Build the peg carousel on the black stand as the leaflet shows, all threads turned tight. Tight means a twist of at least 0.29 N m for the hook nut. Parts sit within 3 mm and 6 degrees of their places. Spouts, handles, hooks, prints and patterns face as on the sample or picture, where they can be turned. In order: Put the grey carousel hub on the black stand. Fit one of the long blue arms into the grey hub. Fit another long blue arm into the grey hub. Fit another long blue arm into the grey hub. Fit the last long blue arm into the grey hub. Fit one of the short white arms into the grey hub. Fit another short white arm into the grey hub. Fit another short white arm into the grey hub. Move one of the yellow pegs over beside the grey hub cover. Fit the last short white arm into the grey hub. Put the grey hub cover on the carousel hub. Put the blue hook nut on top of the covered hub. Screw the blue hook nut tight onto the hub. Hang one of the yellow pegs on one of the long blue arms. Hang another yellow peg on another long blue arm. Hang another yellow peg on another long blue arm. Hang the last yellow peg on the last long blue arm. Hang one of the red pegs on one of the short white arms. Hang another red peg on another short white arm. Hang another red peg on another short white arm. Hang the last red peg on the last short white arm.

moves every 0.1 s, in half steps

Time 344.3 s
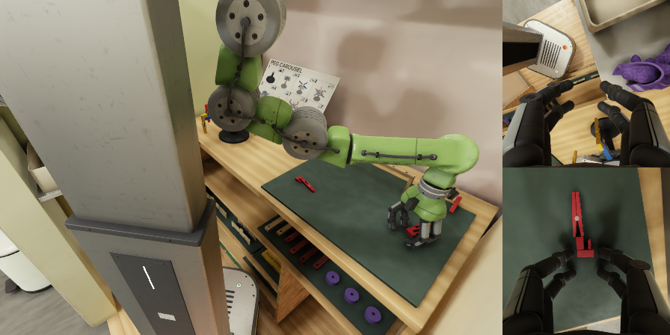C537 R606634356500600500529500404034t518475647i518524647m482525646r482475647e531567373 L421600457505600502474500597039t518527647i518473646m482473647r482527646e402566387

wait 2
Rr500499500
Rt500503500i500497500m500497500r500503500
Rt500506500i500495500m500495500r500505500
hold
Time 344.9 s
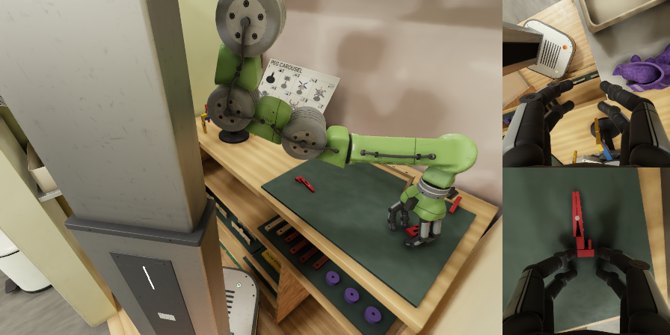C537 R606634356500600500528500404029t518479647i518524647m482522646r482478647e531567373 L421600457505600502474500597039t518527647i518473646m482473647r482527646e402566387

Rt500506500i500494500m500495500r500505500
Rt500506500i500494500m500495500r500505500
Rt500505500i500494500m500495500r500505500
Rt500501500i500498499m500495500r500505500
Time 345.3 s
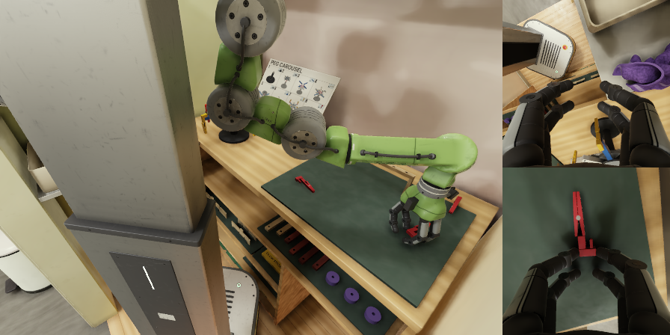C537 R606634356500600499528499404023t518483647i518522648m482517647r482484647e531567373 L421600457505600502474500597039t518527647i518473646m482473647r482527646e402566387

Rm500495500r500505500
Rm500495500r500505500
Rm500495500r500505500
Ri500499500m500495500r500505500
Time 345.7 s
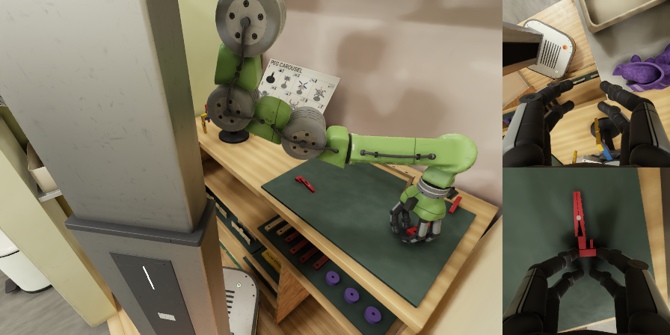C537 R606634356500600500528500404023t518483647i518523647m482511647r482489647e531567373 L421600457505600502474500597039t518527647i518473646m482473647r482527646e402566387

Rm500495500r500505500
Rm500495500r500505500
Rm500495500r500505500
Rt500504499i500495499m500498499r500503499
Rm500498498r500502498
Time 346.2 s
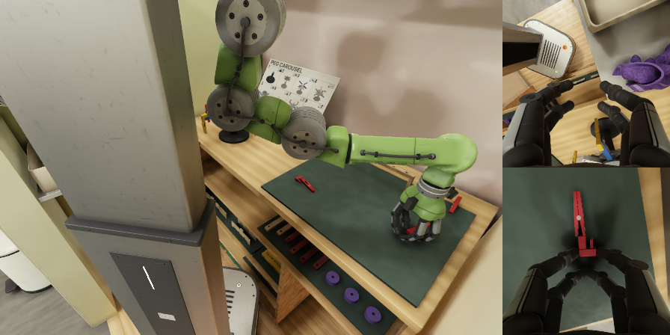C537 R606634356500600500528500404023t518484647i518523647m482507647r482493647e531567373 L421600457505600502474500597039t518527647i518473646m482473647r482527646e402566387

Rt500505499i500494499m500497498r500503498
hold
hold
R498484499
R496468502
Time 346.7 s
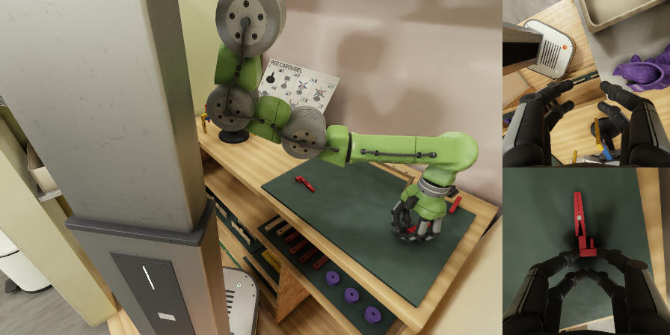C537 R606632356500600500528500404022t518484647i518522647m482507646r482494646e531567373 L421600457505600502474500597039t518527647i518473646m482473647r482527646e402566387

R487454513
R475450531500496500500
R455458551500486500500
R441470573502476501500e440502523
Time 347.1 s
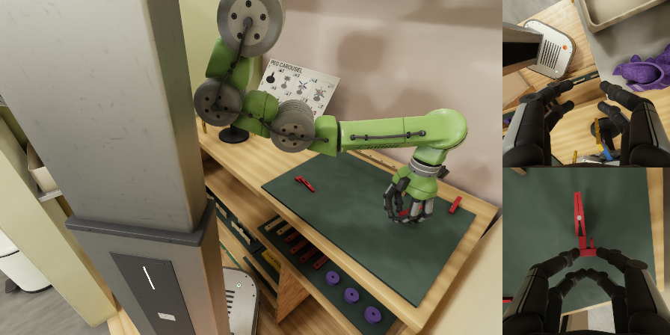C537 R599623364501600500535499406022t518484647i518522647m482507646r482494646e524564376 L421600457505600502474500597039t518527647i518473646m482473647r482527646e402566387

R432480584502464501500e433514522
R429488590502456501500e431514518
R432496596502462501500e436506512
R437500596502474501500
